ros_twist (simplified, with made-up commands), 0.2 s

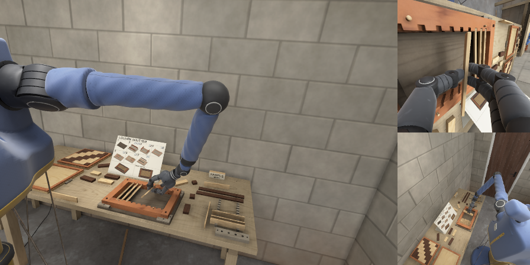R 362 -578 102, 31 65 -69, 36 59 72, 1, tips 0 -9 175, 15 15 178, -15 15 178. Base. Camera -637 -641 790, 94 -18 -29, -16 -98 9

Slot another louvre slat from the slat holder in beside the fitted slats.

twist: {linear: {x: 0.019, y: 0.167, z: -0.045}, angular: {x: 0.20, y: -0.08, z: 0.51}}
gripper: {position: 0.000}
thumb: {thumb_x: 0.000, thumb_y: 0.000, thumb_z: 0.000}
index: {index_x: 0.000, index_y: 0.000, index_z: 0.000}
middle: {middle_x: 0.000, middle_y: 0.000, middle_z: 0.000}
cmd_vel: {linear: {x: 0.000, y: 0.000}, angular: {z: 0.00}}
